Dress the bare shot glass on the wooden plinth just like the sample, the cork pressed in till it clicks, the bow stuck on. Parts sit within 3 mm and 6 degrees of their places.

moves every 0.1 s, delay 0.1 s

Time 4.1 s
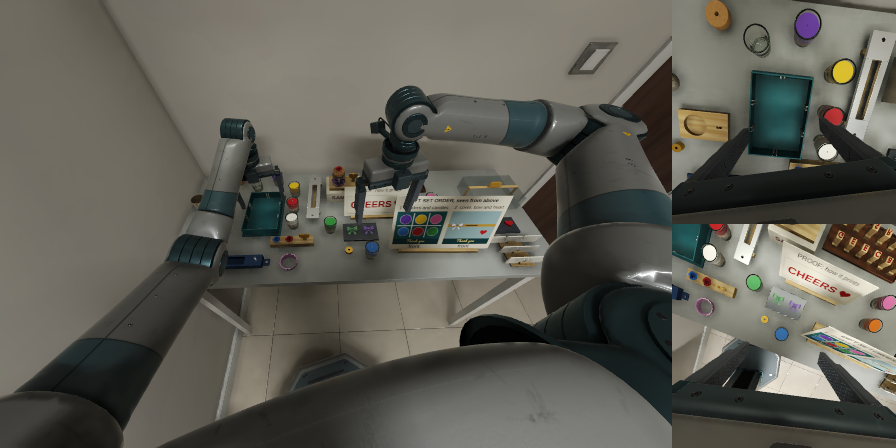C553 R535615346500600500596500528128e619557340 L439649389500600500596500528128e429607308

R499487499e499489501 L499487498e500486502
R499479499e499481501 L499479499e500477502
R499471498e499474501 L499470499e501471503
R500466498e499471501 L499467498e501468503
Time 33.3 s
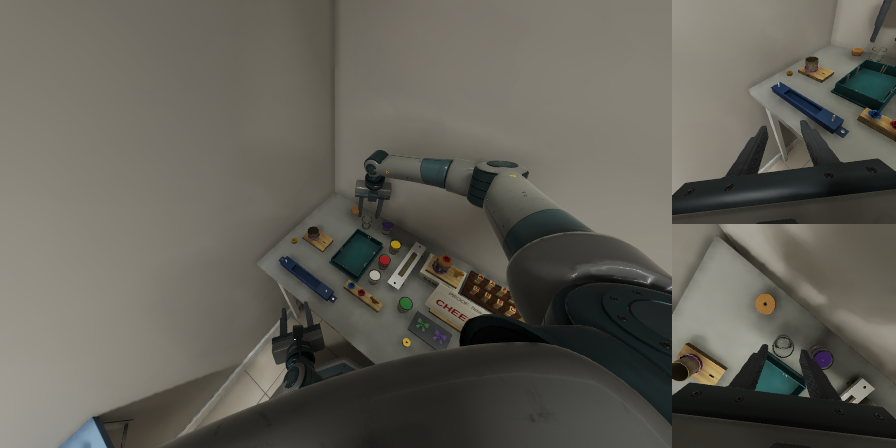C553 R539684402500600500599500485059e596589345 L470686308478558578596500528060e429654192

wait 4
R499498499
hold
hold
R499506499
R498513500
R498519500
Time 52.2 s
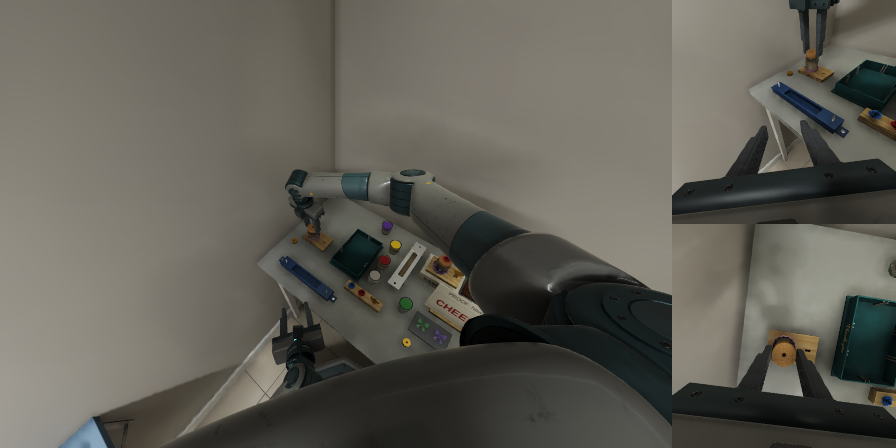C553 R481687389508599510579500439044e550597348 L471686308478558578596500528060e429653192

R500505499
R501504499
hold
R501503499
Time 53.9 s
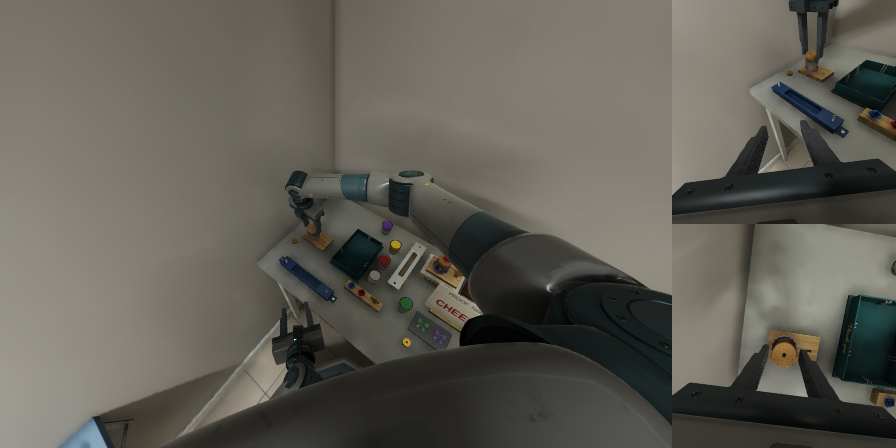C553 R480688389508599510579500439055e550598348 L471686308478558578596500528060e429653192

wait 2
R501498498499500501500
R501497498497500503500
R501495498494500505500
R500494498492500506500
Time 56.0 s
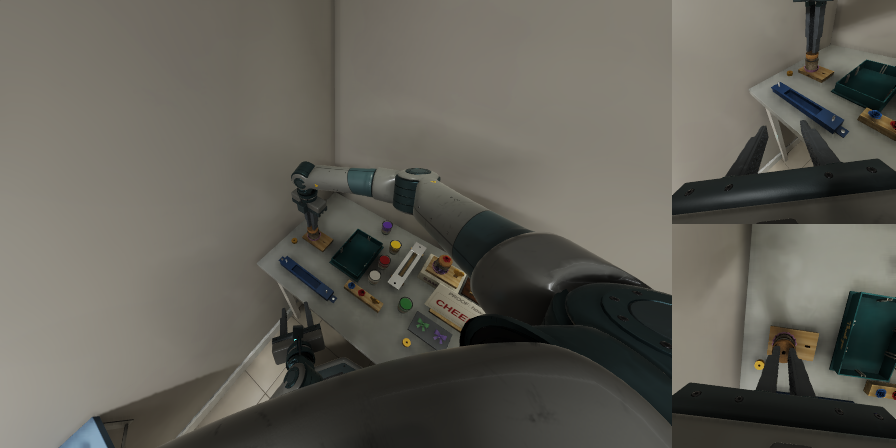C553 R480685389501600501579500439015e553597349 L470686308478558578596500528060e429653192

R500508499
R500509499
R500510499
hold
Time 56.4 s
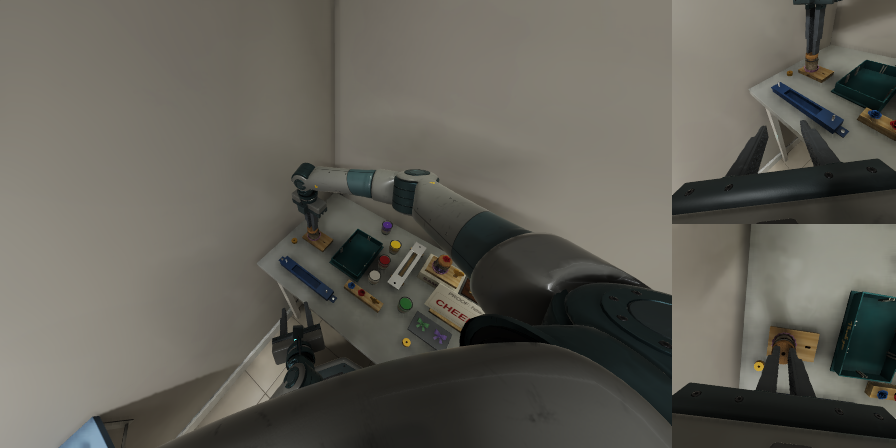C553 R480686389500600501579500439015e552597349 L470686308478558578596500528060e429654192

hold
hold
R501512498
R501514498
R501516498
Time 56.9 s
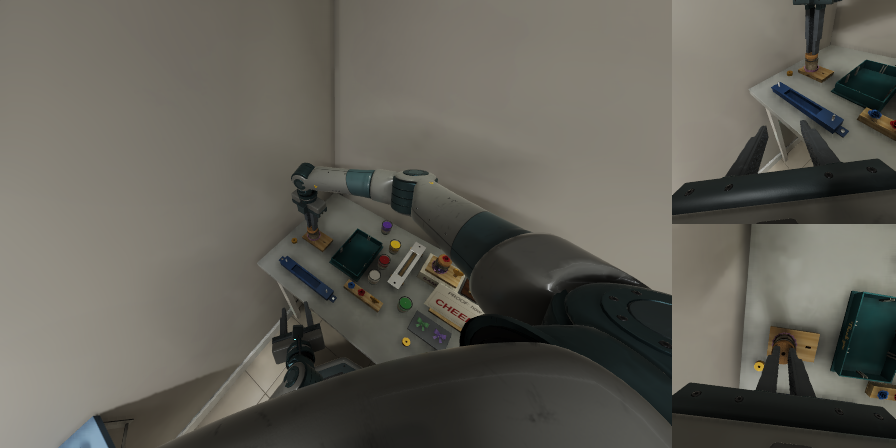C553 R480686390501600501579500439015e551597350 L470686308478558578596500528060e429654193

R501517498
hold
hold
hold
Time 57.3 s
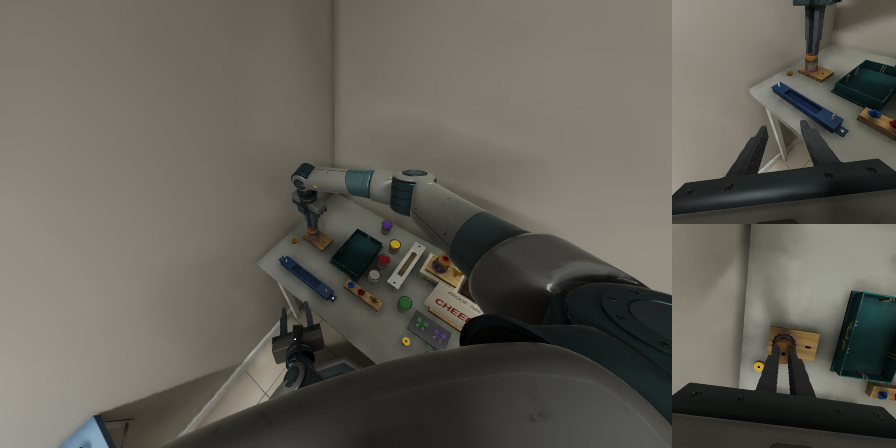C553 R480686390501600501579500439015e550598350 L470686309478558578596500528060e429654194

R501507498
R500499498
R500496498
R499495498
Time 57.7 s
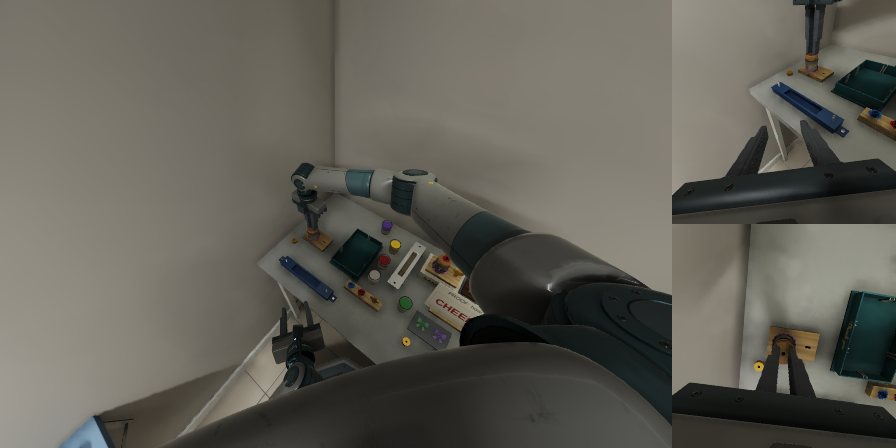C553 R480686389501600500579499439016e552597349 L470686308478558578596500528060e429654193

hold
R500495498
R501496498501500500500
hold
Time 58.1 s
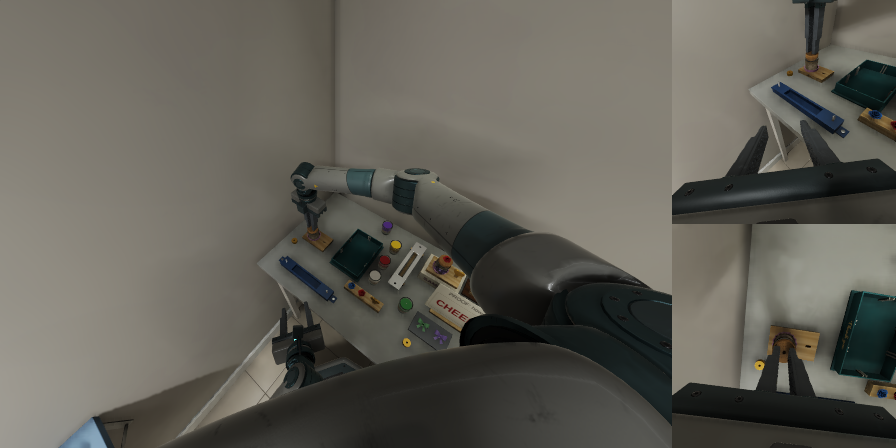C553 R480685388501600501579500439015e552597349 L471686308478558578596500528060e429654192

hold
hold
R500499499500500500540
R500499499500500500540
R500499499500500500540
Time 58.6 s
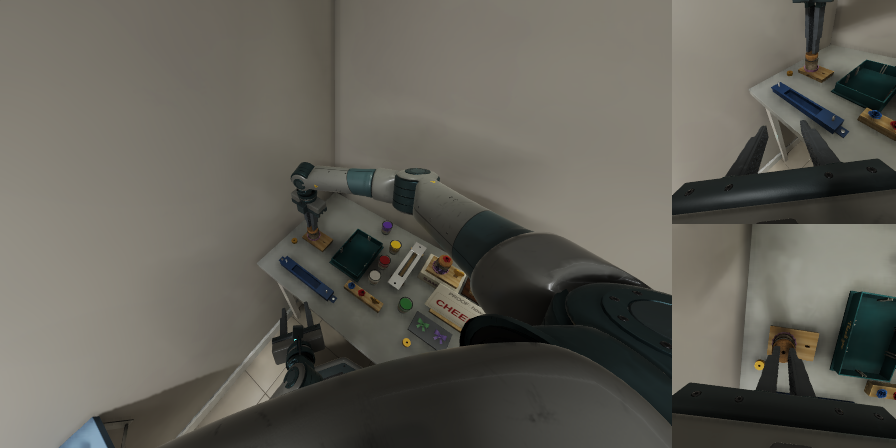C553 R480685388501600501579500439017e553597349 L470686308478558578596500528060e429653192

hold
R500500499
R500503499
R500507499500500501500
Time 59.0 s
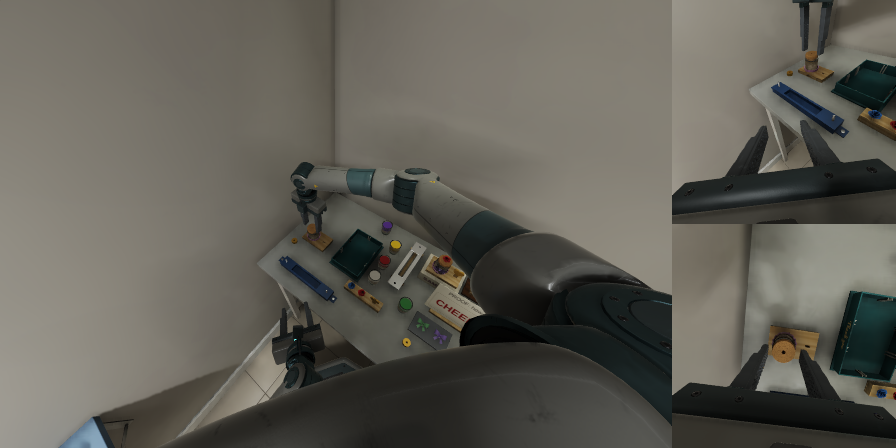C553 R480685389501600501579500439057e552597349 L470686308478558578596500528060e429653192

R500509499
R500509499
R500506498
hold
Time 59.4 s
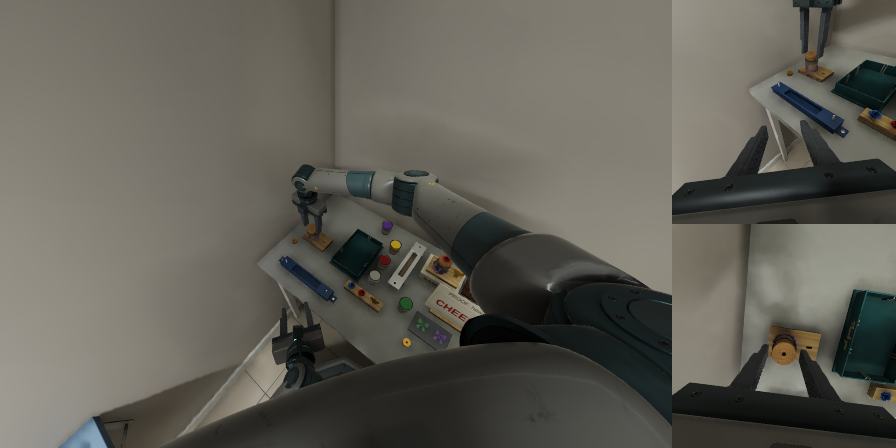C553 R480688389500600501579501439057e552598348 L470686308478558578596500528060e429653192

hold
R500500499
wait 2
R501499499500500500484
hold
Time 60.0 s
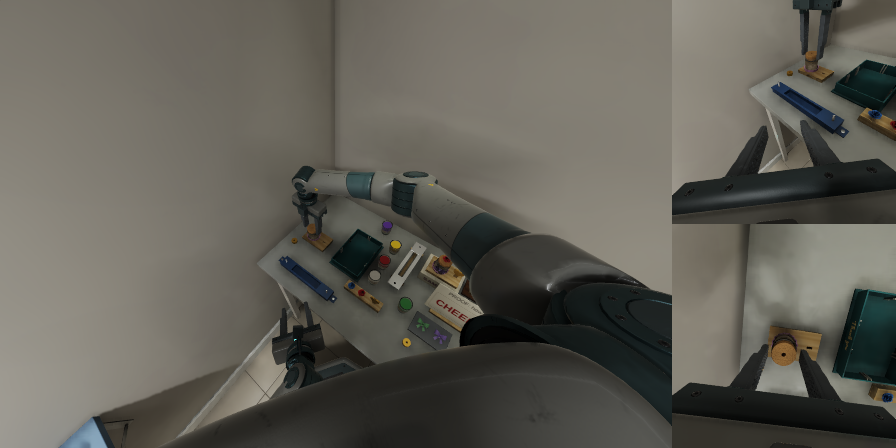C553 R480688388500600501579501439057e552598348 L470686308478558578596500528060e429653192

R501499499
R500499499500500500494
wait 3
R500498499
hold
R501498499
R503498500
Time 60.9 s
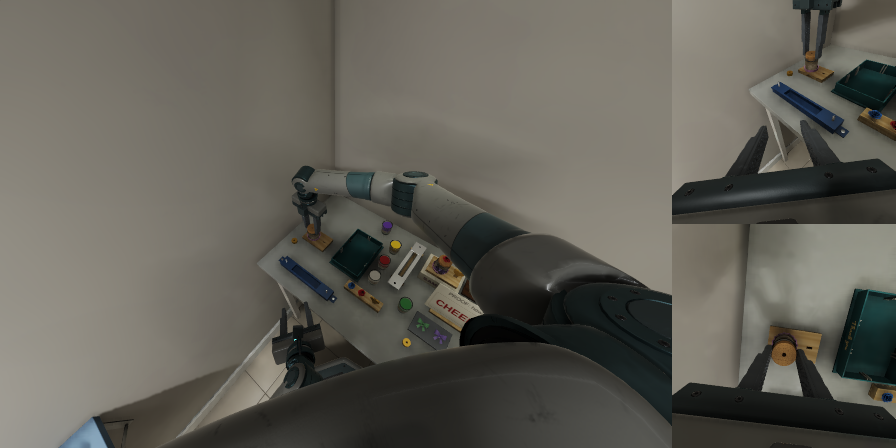C553 R480688388500600501579500439045e552598348 L470686308478558578596500528060e429653192

hold
R502499500
R501500499
hold
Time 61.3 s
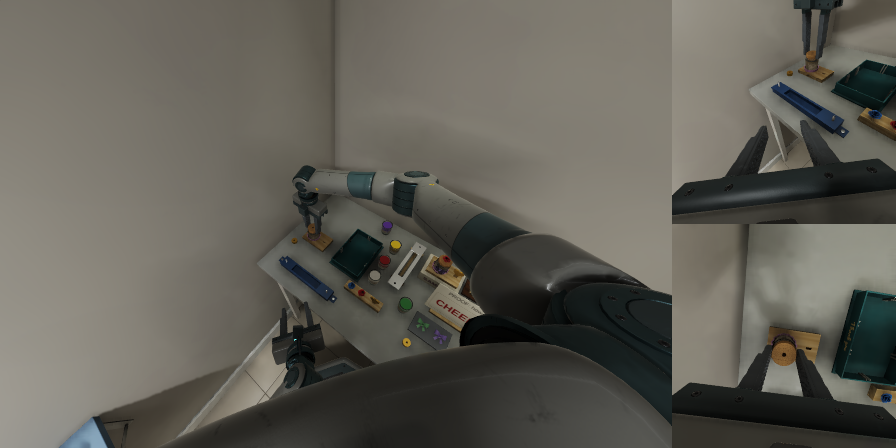C553 R481688389500600501579501439045e552598348 L470686308478558578596500528060e429653192

hold
hold
R500498499
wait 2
R500498498
hold
R500499498
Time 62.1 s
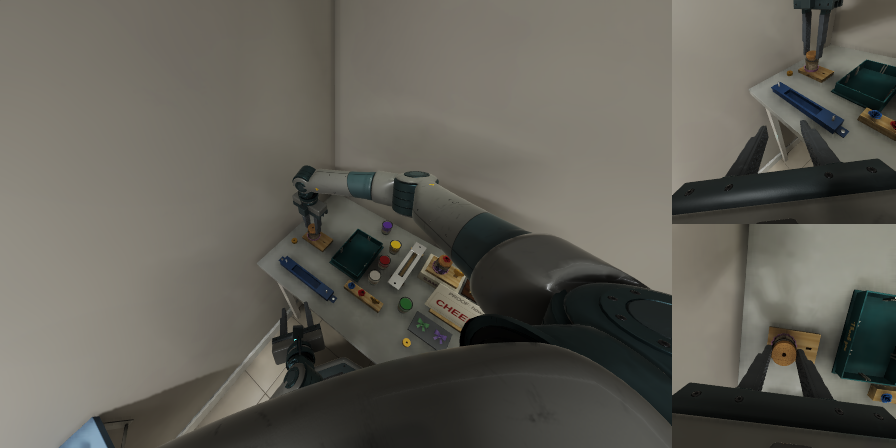C553 R480688388500600501579501439045e553598348 L471686308478558578596500528060e429653192

hold
hold
R500499499500500500510
hold
hold
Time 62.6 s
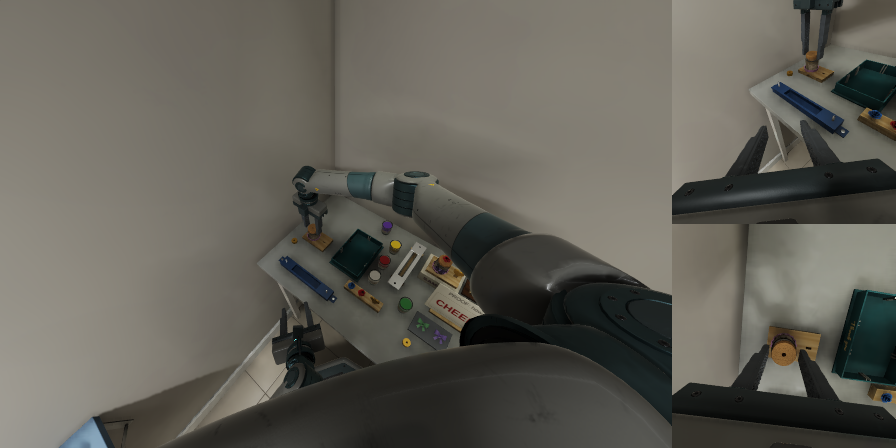C553 R480688388500600501579501439055e552598348 L470686308478558578596500528060e429653192

hold
R500494499
R501484499
R505472494500504500500
R513463483499512500500
R521462470499519500500
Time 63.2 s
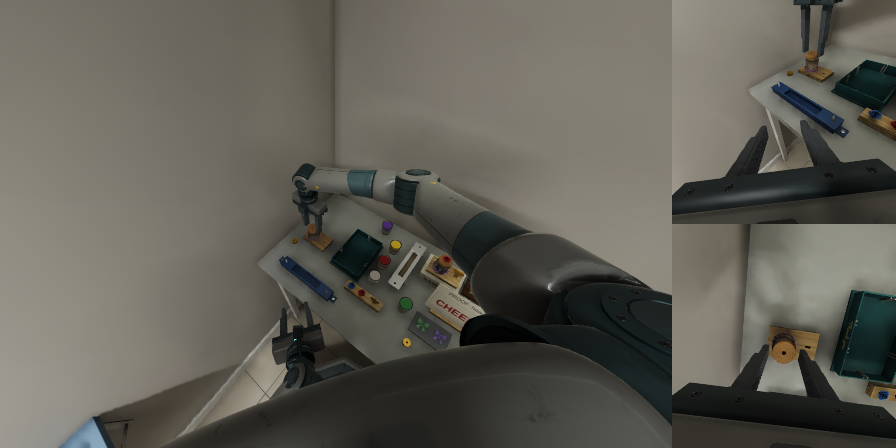C553 R481685388500600501579501438055e554597349 L471686308478558578596500528060e429653192

R530467460499524500500
R535475452500525500500
R538483448499526500500
R539488446499527500500
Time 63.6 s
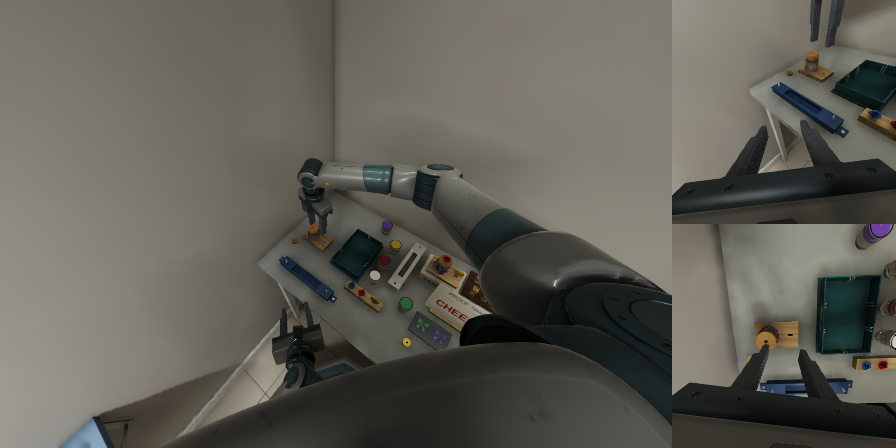C553 R488675378500600501564501423055e567595350 L470686308478558578596500528060e429653192

R540492445499527500500e548513485
R539495444499527500500
R540499444499527499500
R540501444499527499500
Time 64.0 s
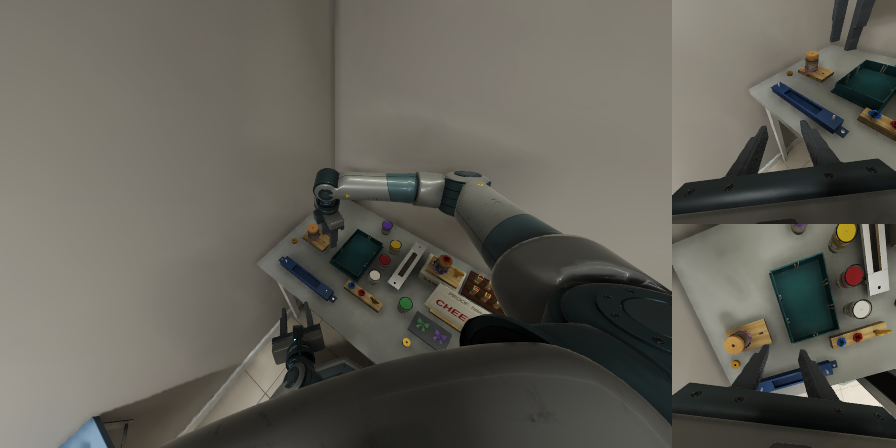C553 R501672360500600501536501407055e586599344 L470686308478558578596500528060e429653192

R539503445499526499500
R539507445499526500500
R538510446499526500500
R538515446499527500500
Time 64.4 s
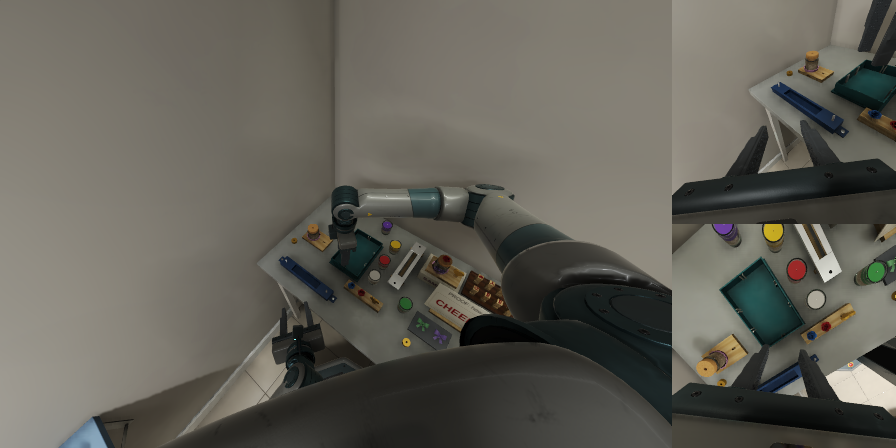C553 R511673346500600500513500401055e596602339 L470686308478558578596500528060e429654192

R537520448500527500500
R533526454500525499500
R525531464500523499500
R516532476500518499500
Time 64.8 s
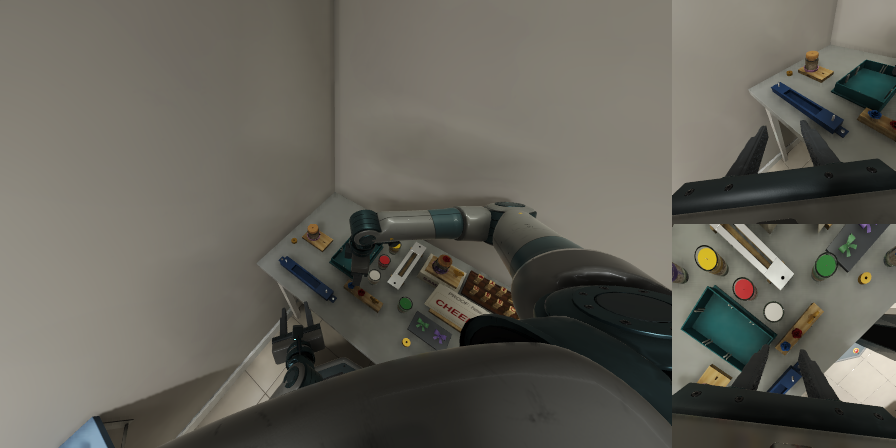C553 R522678330500600500485500401055e607608330 L470686308478558578596500528060e429654192

R509529486
R504521493
R501512497
hold
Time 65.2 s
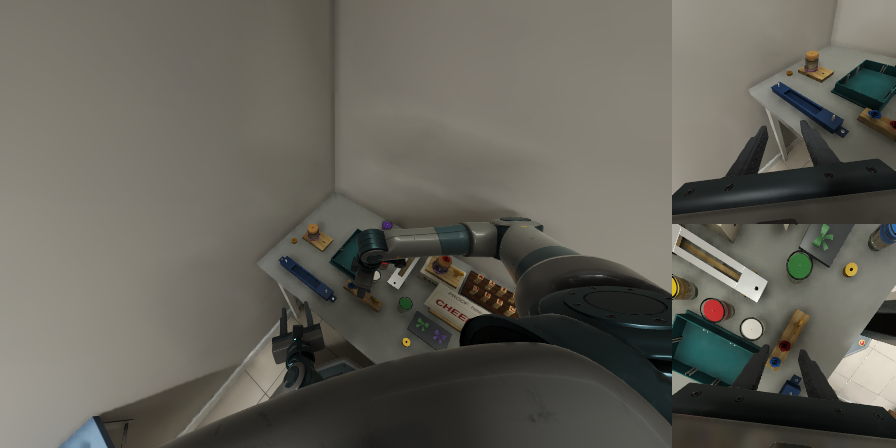C553 R527688325501600500470500405055e610613323 L470686308478558578596500528060e429654192

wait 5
R499499499
hold
hold
R499508499500500501484
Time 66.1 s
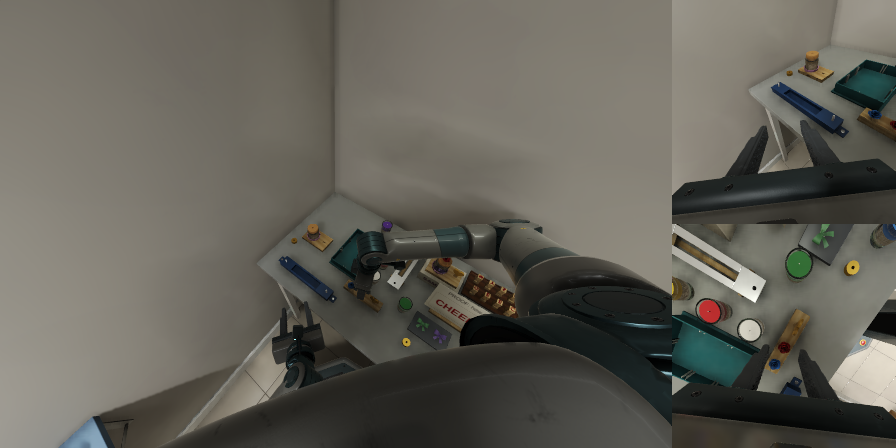C553 R527689324501600500469500405055e610613323 L470686308478558578596500528060e429654192

R498517498500501501500
R499523498
R499523498
R499518498
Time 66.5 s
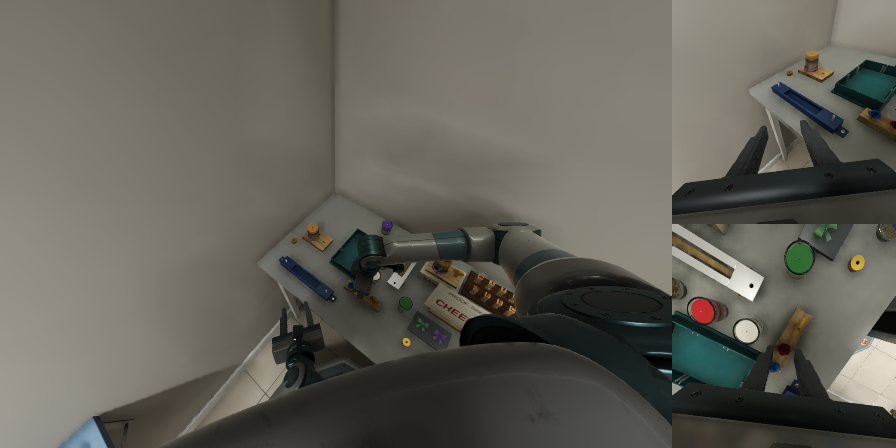C553 R526694324500600500469500405039e610615322 L470686308478558578596500528060e429654192

R499512499
R499506499
hold
R500501499
